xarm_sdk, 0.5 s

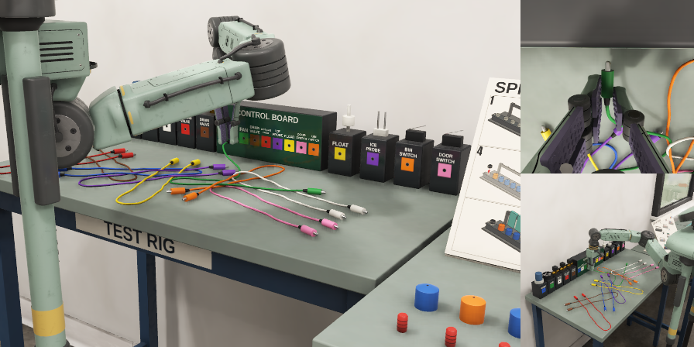R 757 136 65, 7 1 -100, 13 -99 0, 12. Base. Camera -339 -953 394, 72 65 -26, 67 -74 1
arm.set_servo_cartesian([756.8, 135.9, 65.2, -179.7, -4.0, 7.7])
arm.set_gripper_position(82)
base.move(0.0, 0.0, 0.0)

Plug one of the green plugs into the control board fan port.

arm.set_servo_cartesian([769.9, 135.8, 63.0, -179.7, -4.0, 7.5])
arm.set_gripper_position(3)
base.move(0.1, 0.0, 0.0)
